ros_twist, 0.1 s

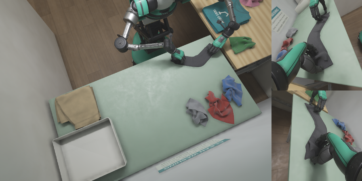R 493 -41 19, 2 3 -100, 54 84 3, 55, tips 15 12 124, 21 82 125, 4 81 125, -13 82 121, -27 84 109. L 531 257 20, 1 -3 -100, -38 92 -3, 55, tips 15 -12 125, 21 -82 126, 4 -81 125, -12 -81 122, -28 -84 109. Base. Camera 944 -578 1206, -27 10 -96, 40 92 -2

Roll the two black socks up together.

right_twist: {linear: {x: -0.012, y: -0.020, z: 0.000}, angular: {x: -0.02, y: 0.05, z: 0.00}}
right_gripper: {position: 0.055}
right_thumb: {thumb_x: 0.000, thumb_y: 0.000, thumb_z: 0.000}
right_index: {index_x: 0.000, index_y: 0.000, index_z: 0.000}
right_middle: {middle_x: 0.000, middle_y: 0.000, middle_z: 0.000}
right_ring: {ring_x: 0.000, ring_y: 0.000, ring_z: 0.000}
right_little: {little_x: 0.000, little_y: 0.000, little_z: 0.000}
left_twist: {linear: {x: -0.006, y: 0.018, z: -0.002}, angular: {x: 0.06, y: 0.02, z: 0.00}}
left_gripper: {position: 0.055}
left_thumb: {thumb_x: 0.000, thumb_y: 0.000, thumb_z: 0.000}
left_index: {index_x: 0.000, index_y: 0.000, index_z: 0.000}
left_middle: {middle_x: 0.000, middle_y: 0.000, middle_z: 0.000}
left_ring: {ring_x: 0.000, ring_y: 0.000, ring_z: 0.000}
left_little: {little_x: 0.000, little_y: 0.000, little_z: 0.000}
cmd_vel: {linear: {x: 0.000, y: 0.000}, angular: {z: 0.00}}
